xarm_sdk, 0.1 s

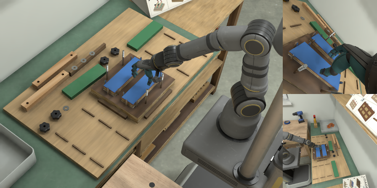R 443 65 113, 1 0 -100, 100 -2 1, 53, tips 13 8 105, 17 73 105, 4 74 105. Base. Camera -124 963 1326, 34 -53 -78, -80 -59 6
arm.set_servo_cartesian([442.8, 65.3, 113.2, 179.4, -0.3, 88.9])
arm.set_gripper_position(558)
arm.move_thumb(12.6, 8.0, 104.6)
arm.move_index(17.5, 73.1, 105.3)
arm.move_middle(3.7, 73.9, 105.0)
base.move(0.0, 0.0, 0.0)

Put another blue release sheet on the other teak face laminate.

arm.set_servo_cartesian([486.7, 84.7, 155.6, 179.4, -0.2, 88.0])
arm.set_gripper_position(674)
arm.move_thumb(12.7, 1.3, 104.4)
arm.move_index(17.4, 76.7, 105.2)
arm.move_middle(3.7, 76.9, 105.0)
